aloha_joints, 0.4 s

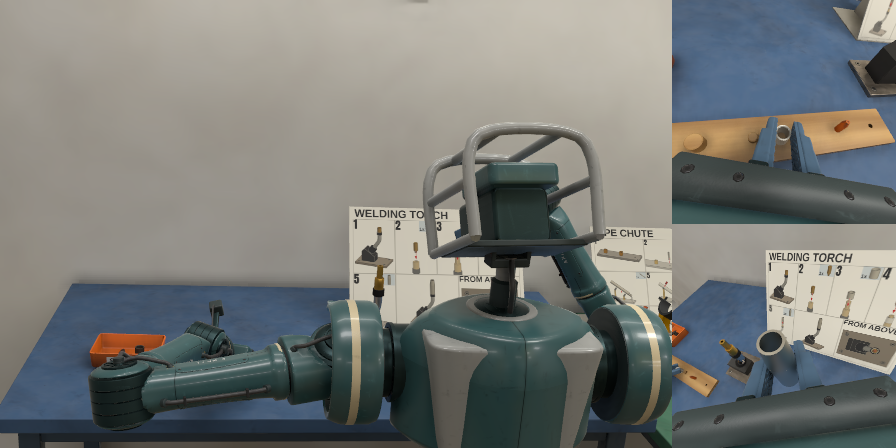R joints 71 21 -29 108 -129 96 22, 546 -82 295, 71 44 -54, 53 -85 1, 25. L joints 112 103 -124 124 -110 29 11, 443 386 38, 76 -24 -60, -31 -95 -1, 18. Torso joints 263. Base. Camera -1068 371 766, 96 -11 -27, -10 -99 5
[1.948, 1.801, -2.165, 2.164, -1.926, 0.510, 0.186, 0.16, 1.243, 0.369, -0.501, 1.886, -2.260, 1.674, 0.383, 0.22, 0.263, 0.000, 0.000, 0.000]

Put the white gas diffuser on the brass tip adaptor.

[1.958, 1.813, -2.092, 2.181, -1.855, 0.580, 0.149, 0.13, 1.243, 0.369, -0.501, 1.887, -2.260, 1.675, 0.383, 0.00, 0.263, 0.000, 0.000, 0.000]
